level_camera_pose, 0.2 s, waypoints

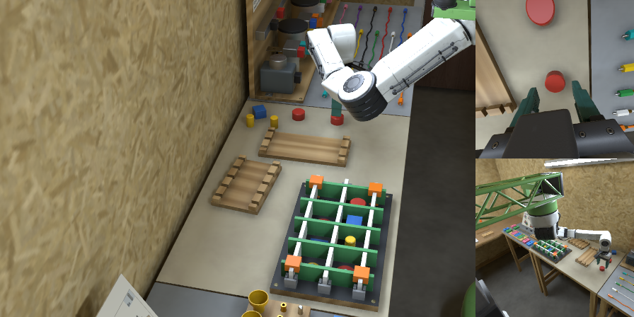R 257 1025 1668, 0 100 0, 26 0 96, 58. Base. Camera 1081, -3 59 81, 100 4 0
R564756667500600500526500596058 B500500500

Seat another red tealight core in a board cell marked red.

R564759667500600500527500596058
